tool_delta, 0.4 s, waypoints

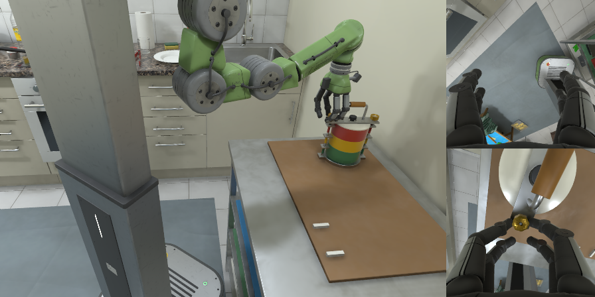R 363 440 872, 0 100 0, 40 0 -92, 23, tips 18 -19 147, 18 20 147, -18 19 146, -18 -17 147. L -450 433 1236, 0 100 0, 83 0 -55, 126, tips 18 74 147, 18 -74 147, -18 -74 147, -18 74 147. Base. Camera 629, 2 56 83, 100 -3 0

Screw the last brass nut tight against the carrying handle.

R501494502500500539483t500511495i500484495m500487496r500513495 L500500500 B500500500
